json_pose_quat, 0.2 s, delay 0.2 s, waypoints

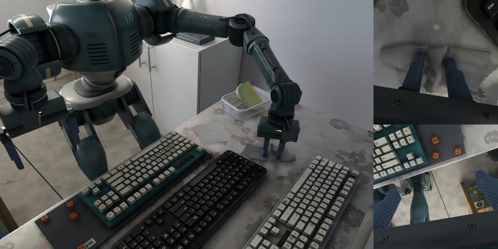R 375 -319 198, 0 0 -100, 0 -100 0, 110. L 601 225 15, 0 0 -100, -82 -58 0, 30. Base. Camera 912 -395 599, -61 53 -59, 66 75 0
{"right": {"position": [0.375, -0.319, 0.198], "rotation": [0.000, -1.000, 0.000, 0.000], "gripper": 0.110}, "left": {"position": [0.601, 0.225, 0.015], "rotation": [0.000, 0.888, -0.460, 0.003], "gripper": 0.030}, "base": [0.000, 0.000, 0.000]}

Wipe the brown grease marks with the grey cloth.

{"right": {"position": [0.375, -0.318, 0.198]}, "left": {"position": [0.600, 0.225, 0.012], "rotation": [0.000, 0.889, -0.458, -0.001], "gripper": 0.011}, "base": [-0.001, 0.000, 0.000]}
